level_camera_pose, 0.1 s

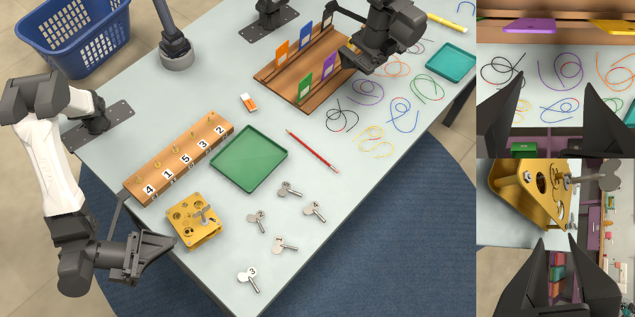R -193 863 330, 93 36 -2, 36 -93 -2, 30. L 252 789 782, 2 100 2, 82 -2 58, 75. Camera 898, -5 85 53, 100 5 0
R452716333593536498536407498030 L563697445502600502582498558075

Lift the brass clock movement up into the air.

R451717335594535498535406499030
